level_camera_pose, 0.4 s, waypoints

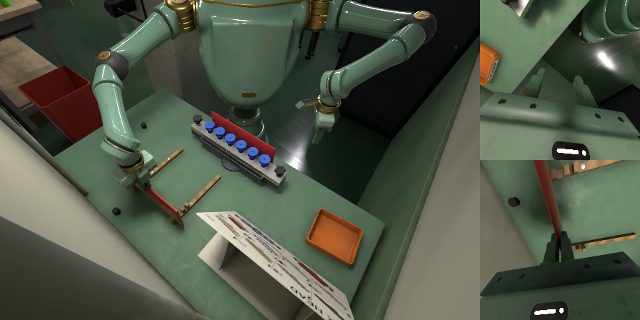R -291 682 381, 0 100 -1, 62 1 79, 6. L 280 625 566, 0 100 0, 13 0 99, 56. Base. Camera 1657, 2 81 58, 100 -2 0
R427670345500600499562501579006 L570656391500600500513500599056 B500500500

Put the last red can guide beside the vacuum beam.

R431662348499600499562501579000 L570656392500600500513500599056
